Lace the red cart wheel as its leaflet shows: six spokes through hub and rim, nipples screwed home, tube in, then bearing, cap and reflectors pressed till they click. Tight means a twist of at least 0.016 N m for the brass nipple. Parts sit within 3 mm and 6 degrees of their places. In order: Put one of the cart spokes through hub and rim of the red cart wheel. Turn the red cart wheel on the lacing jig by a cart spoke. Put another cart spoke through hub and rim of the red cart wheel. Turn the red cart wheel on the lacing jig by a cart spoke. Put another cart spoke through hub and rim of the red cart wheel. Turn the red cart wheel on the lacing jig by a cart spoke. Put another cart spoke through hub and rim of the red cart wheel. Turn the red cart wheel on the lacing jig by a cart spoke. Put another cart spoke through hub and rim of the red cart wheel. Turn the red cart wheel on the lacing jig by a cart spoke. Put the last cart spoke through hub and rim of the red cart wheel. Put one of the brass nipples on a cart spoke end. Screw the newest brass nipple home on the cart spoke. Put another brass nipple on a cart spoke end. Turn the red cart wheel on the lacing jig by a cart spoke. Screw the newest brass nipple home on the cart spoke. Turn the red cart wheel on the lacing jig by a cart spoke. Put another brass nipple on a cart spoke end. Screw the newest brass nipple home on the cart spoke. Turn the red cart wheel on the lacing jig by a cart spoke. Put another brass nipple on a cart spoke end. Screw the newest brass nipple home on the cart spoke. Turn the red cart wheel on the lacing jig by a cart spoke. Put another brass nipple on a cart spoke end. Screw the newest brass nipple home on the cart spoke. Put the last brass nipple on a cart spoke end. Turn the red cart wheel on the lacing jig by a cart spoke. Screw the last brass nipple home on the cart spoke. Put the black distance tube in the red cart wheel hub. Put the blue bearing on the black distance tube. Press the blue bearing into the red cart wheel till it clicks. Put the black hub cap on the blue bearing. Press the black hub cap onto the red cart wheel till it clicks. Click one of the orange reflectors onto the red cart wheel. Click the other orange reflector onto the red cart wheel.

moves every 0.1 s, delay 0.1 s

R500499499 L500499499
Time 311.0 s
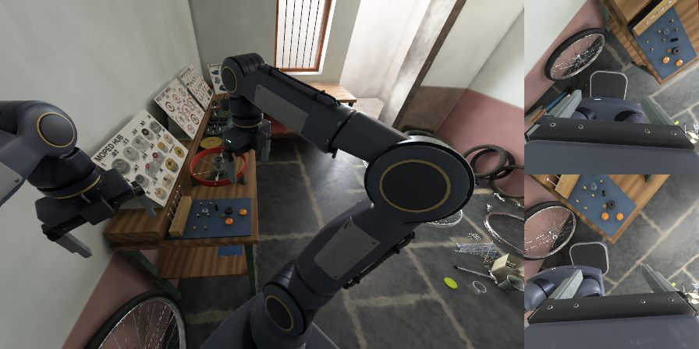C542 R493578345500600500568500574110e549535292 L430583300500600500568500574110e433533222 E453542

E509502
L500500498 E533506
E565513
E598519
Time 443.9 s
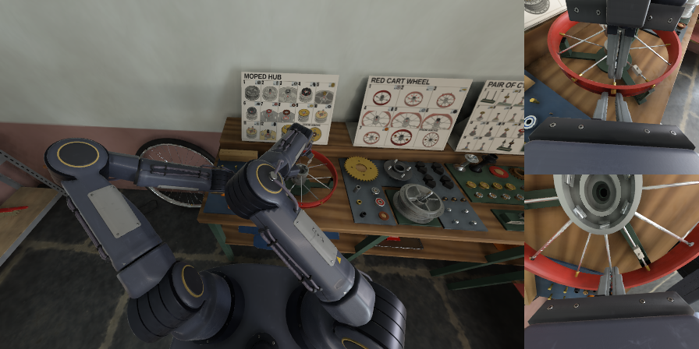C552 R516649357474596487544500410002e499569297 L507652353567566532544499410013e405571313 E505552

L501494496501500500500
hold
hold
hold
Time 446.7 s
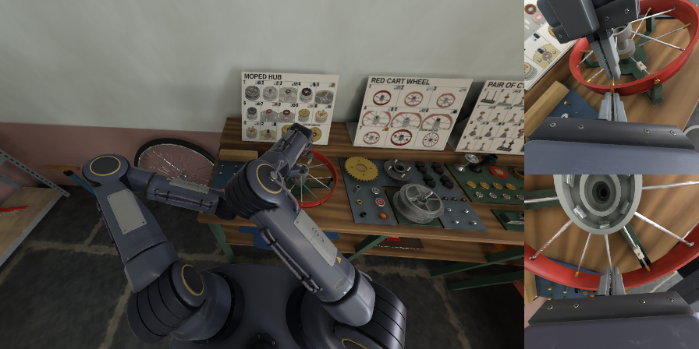C552 R516649358474596487544500410002e499569298 L506650353550558564549542424000e404591322 E505552

L503502501499500500490
hold
hold
hold
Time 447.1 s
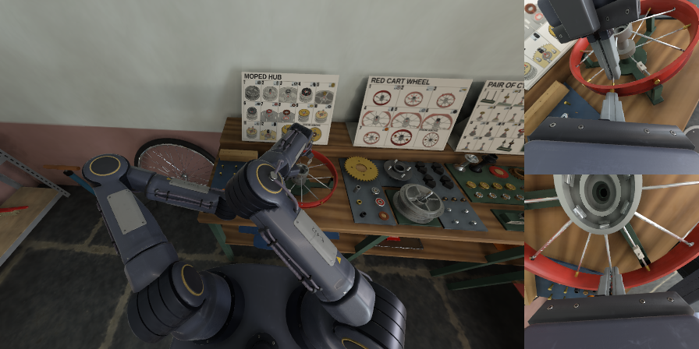C552 R516649357474596487544500410002e499569298 L506650353550558564549542424000e404591322 E505552

hold
hold
hold
L503502501500501500514
L503502501500501500513
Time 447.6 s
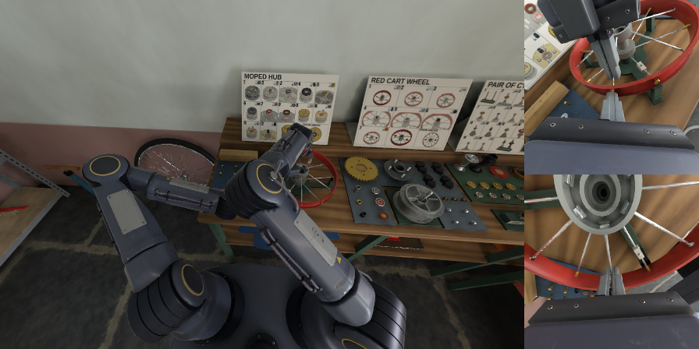C552 R516649357474596487544500410002e499569298 L506650353550558564549542424000e403591322 E505552

hold
L503502501499500501500
hold
hold
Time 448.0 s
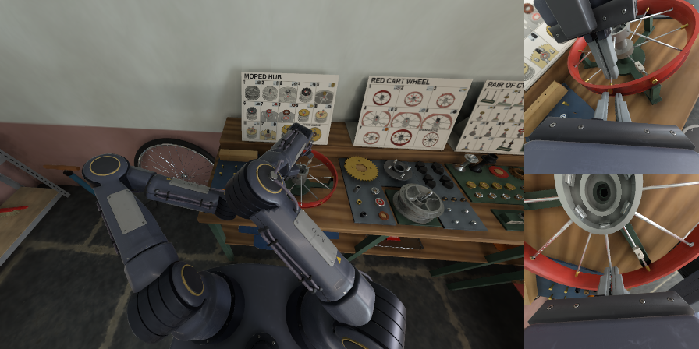C552 R515649357474596487544500410002e499569297 L506651353550559564549542423013e404591322 E505552

L501500499497501499500
L501499498492502496500
L501501498489503494500
L501504498487503494500
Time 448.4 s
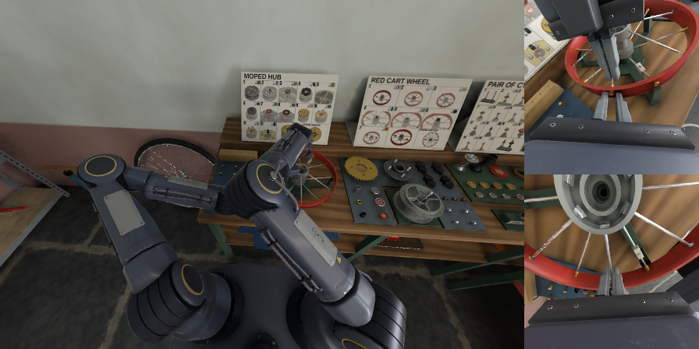C552 R515649357474596487544500410002e499569297 L507652353556563554548529417014e401589319 E505552

L501504499487504494500
L501502498487504494500
L502501497488503494500
L503502495488503494500
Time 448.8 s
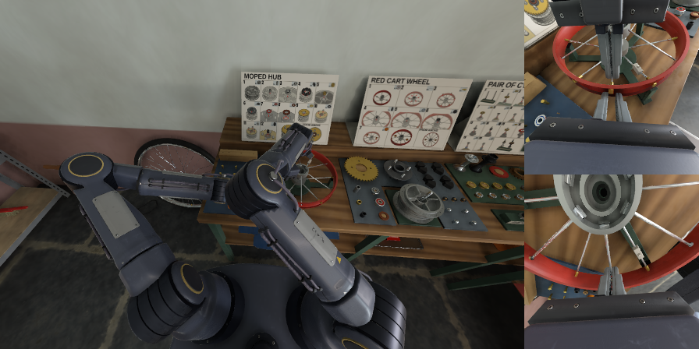C552 R515649357474596487544500410002e499569297 L507653353564566539546507411014e400582316 E505552

L502497495490503495500
L501486496e516460489
L500483498
L498490502
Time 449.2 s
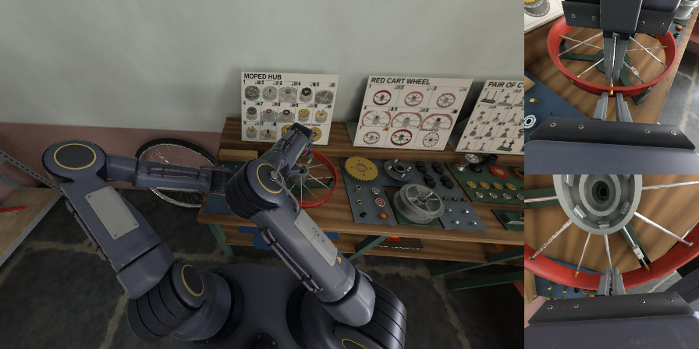C552 R515649357473595486544500410002e499569297 L507649352567566533544500410013e405568312 E505552

R499500499 L498502504
L500514503
L501516499
L503508494
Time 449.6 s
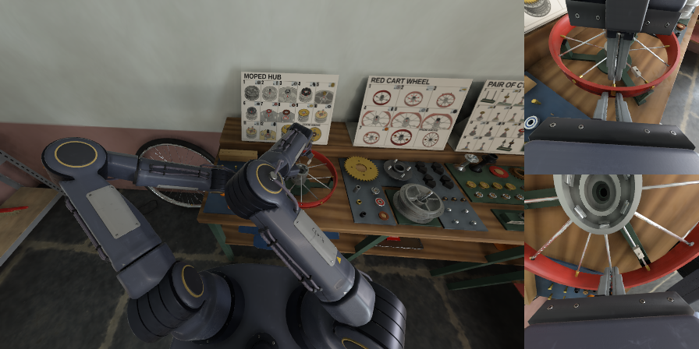C552 R515649357474596487544500410002e499569297 L507653353567566533544500410013e404573314 E505552

L503496493
L502485495
L500483499
L500485503
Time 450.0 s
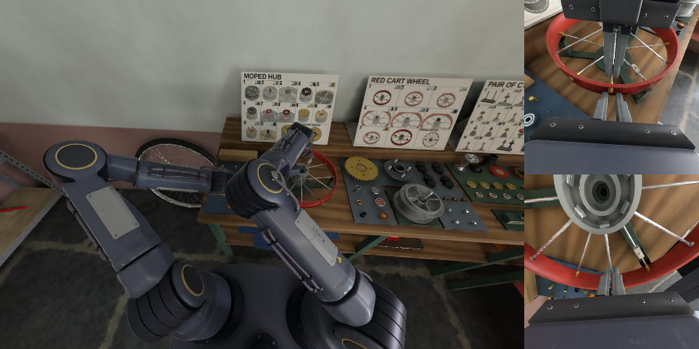C552 R515649357474596487544500410002e499569297 L507649352567567533544500410013e405568312 E505552

L499500504
L500514503
L500514500
L501501497
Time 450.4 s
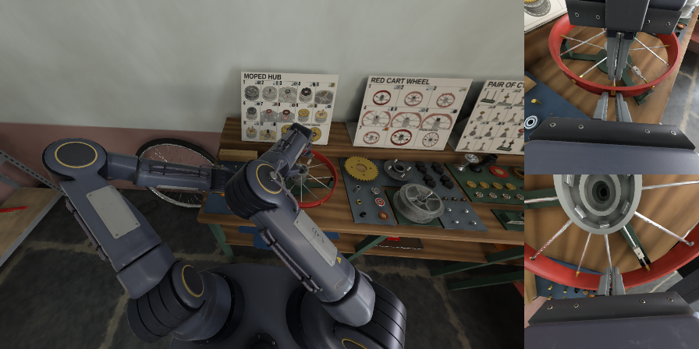C552 R516649357474596487544500410002e499569297 L507652353567566533544500410013e404572314 E505552

L501494496
L501495497
L501498498
hold
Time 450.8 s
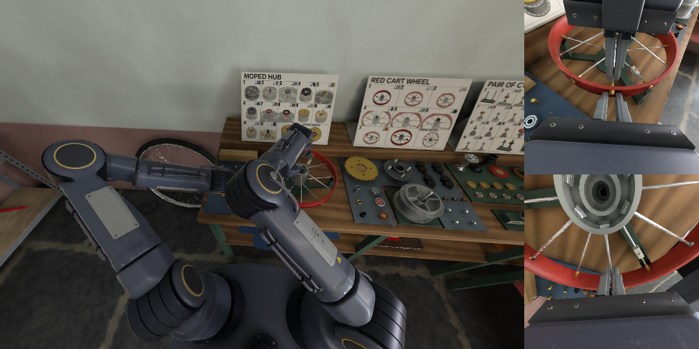C552 R515649357474596487544500410002e499569297 L507651353567566533544500410013e404571313 E505552

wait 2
L501499499500500500497
L501499499500500500497
L500499499500500500506
hold
L501500499
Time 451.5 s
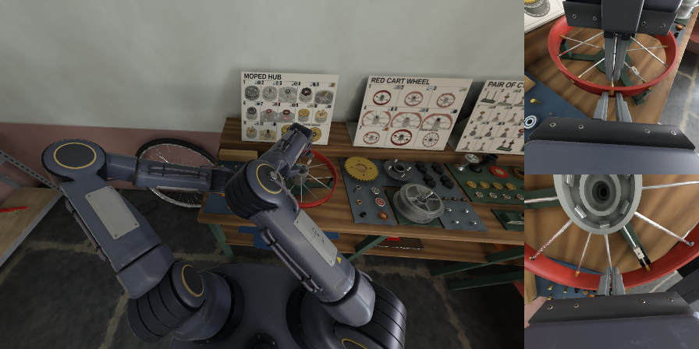C552 R515649357474596487544500410002e499569297 L507651353567566533544500410011e404570312 E505552

L501500499500500500497
hold
hold
hold
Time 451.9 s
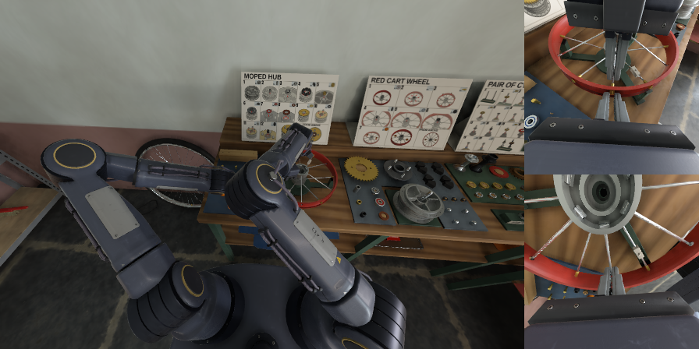C552 R515649357474596487544500410002e499569297 L507651353567566533544500410008e404570313 E505552

hold
L501500498501500500500
L501501498507499504500
L501501499514497507500
L500500499517495508500
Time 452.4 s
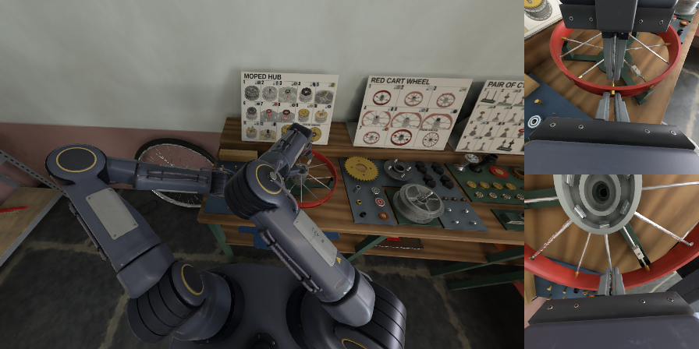C552 R515649357474596487545499411002e499569297 L507651353563566541546512412008e400580315 E505552

L500499500517495508500
L501499500517496508500
L501499500516496508500
L501499500510498505500
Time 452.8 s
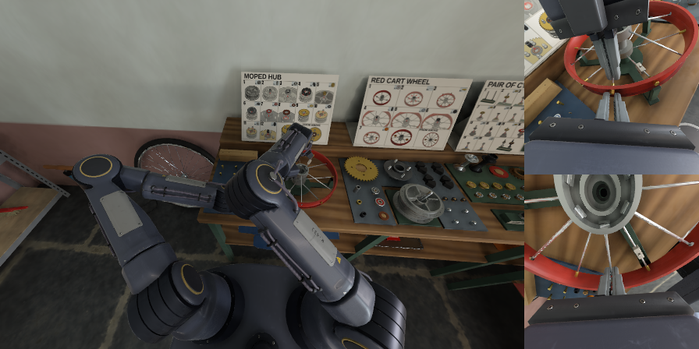C552 R516649357474596487544500410002e499569298 L506650353551560562549539422005e403590321 E505552

L502501501504499502500
L502502501501500500497
hold
hold
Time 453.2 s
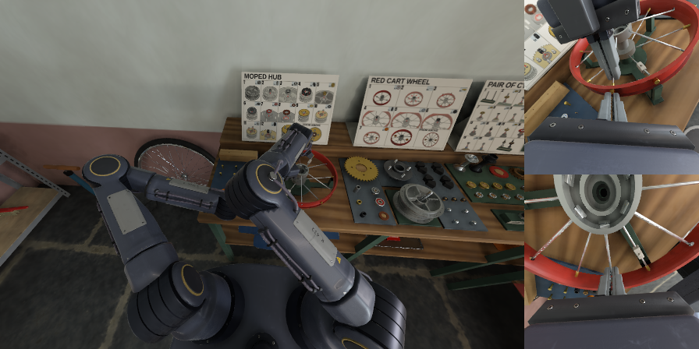C552 R516649357474596487544500410002e499569298 L506650353550558564549542424003e403592322 E505552

L503502501499500501506
L503502501499500501490
hold
hold
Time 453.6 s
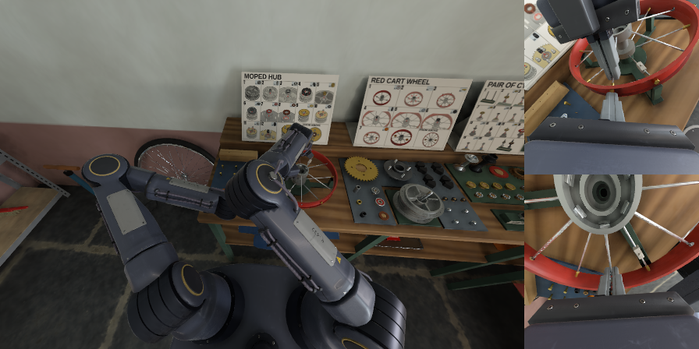C552 R516649358474596487544500410002e499569298 L506650353550558564549542423000e403591322 E505552

L502502501500500500514
L502502501500500500513
hold
hold
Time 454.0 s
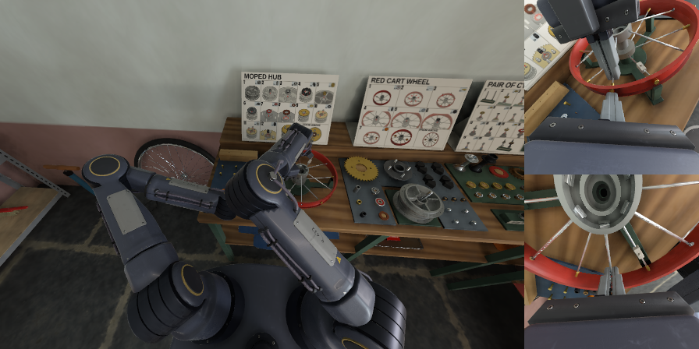C552 R515649358474596487544500410002e499569298 L506650353551558564549542423008e403591322 E505552

hold
hold
L501499498497501499500
L501500498492502497500
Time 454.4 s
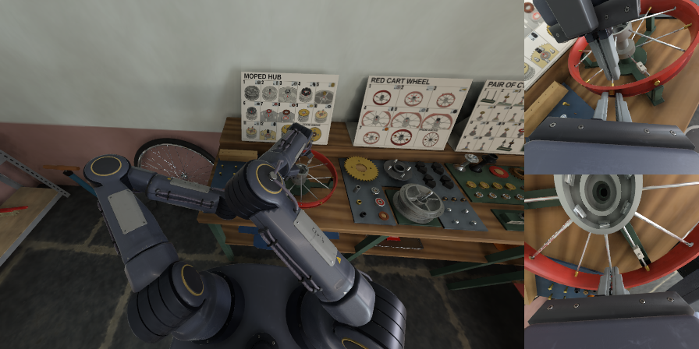C552 R515649357474596487544500410002e499569297 L507651353551559562549540422013e403591322 E505552

L501501499489503495500
L502504499487504494500
L502504499487504494500
L501502498487503494500
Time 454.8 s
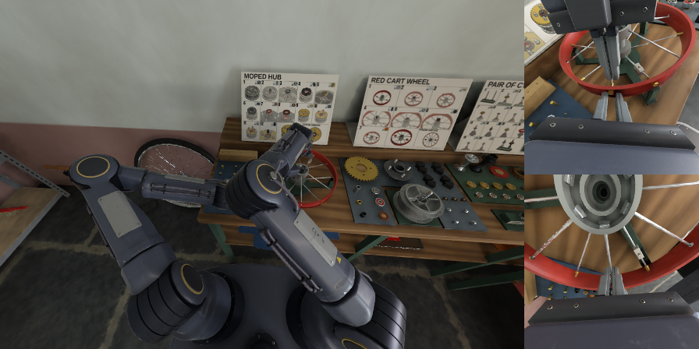C552 R515649357474596487544500410002e499569297 L507652353559565548547521414014e400586317 E505552

L501501496487503494500
L502503495488504494500e508474494
L502497495491503495500
L501485496496501497500
